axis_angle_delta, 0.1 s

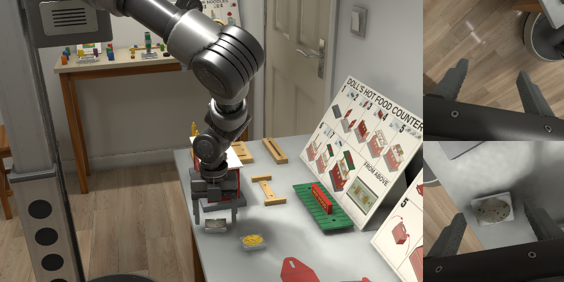R 320 -319 34, 0 0 -100, 97 -26 0, 80. L 418 329 241, 0 0 -100, -83 -56 0, 68. Base. Camera 92 -1252 691, 21 88 -42, 97 -25 -4

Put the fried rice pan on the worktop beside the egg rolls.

right position: 0.0 0.0 -1.0; rotation: 0.05 -0.39 -0.92 0.2
left position: 0.0 0.0 0.0
base: 0.0 0.0 0.0
